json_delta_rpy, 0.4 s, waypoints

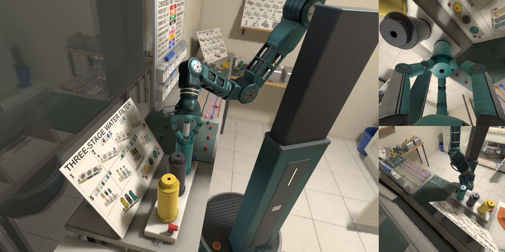R -22 434 201, 0 -1 -100, 95 -32 0, 33, tips 0 -26 151, 21 12 150, -22 12 151. Base. Camera -634 664 697, 77 -30 -56, -31 -95 9

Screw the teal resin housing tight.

{"arm": {"position": {"x": 0.2, "y": -0.7, "z": 0.9}, "rotation": {"roll": 0.3, "pitch": -0.3, "yaw": -45.9}, "thumb": {"thumb_x": 0.0, "thumb_y": -1.6, "thumb_z": 0.0}, "index": {"index_x": 1.1, "index_y": 0.6, "index_z": 0.2}, "middle": {"middle_x": -1.2, "middle_y": 0.1, "middle_z": 0.1}}, "base": {"forward": 0.2, "left": 0.0, "turn_left": 0.0}}
